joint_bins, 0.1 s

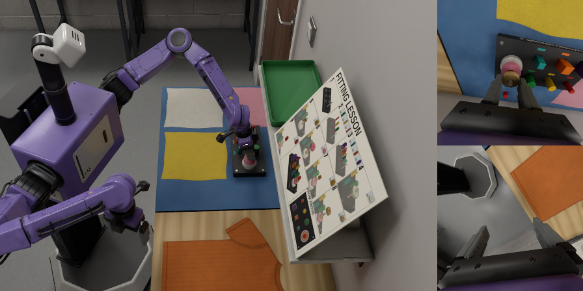R joints 152 58 52 120 88 111 -74, 390 -230 251, -1 0 -100, 100 0 -1, 94. L joints 134 44 32 98 -59 -67 83, 575 321 95, 26 12 -96, -42 91 0, 35. Torso joints 655. Base. Camera 851 -734 1367, -24 61 -75, 93 38 2

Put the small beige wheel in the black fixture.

128 128 128 128 128 128 128 255 127 128 128 128 127 128 128 67 128 128 128 128
